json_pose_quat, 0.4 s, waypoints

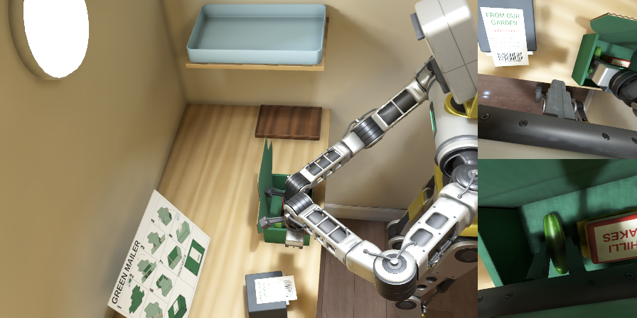R 497 72 22, 16 3 -99, -2 -100 -4, 24. L 464 233 196, 10 -18 -98, -2 -98 18, 0. Base. Camera 374 1007 1421, 18 -65 -74, -98 -15 -11
{"right": {"position": [0.497, 0.072, 0.022], "rotation": [0.018, -0.997, 0.009, -0.081], "gripper": 0.024}, "left": {"position": [0.464, 0.233, 0.196], "rotation": [0.089, 0.995, -0.005, 0.052], "gripper": 0.000}, "base": [0.000, 0.000, 0.000]}

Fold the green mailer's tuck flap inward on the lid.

{"right": {"position": [0.496, 0.072, 0.021], "rotation": [0.017, -0.997, 0.009, -0.081], "gripper": 0.035}}
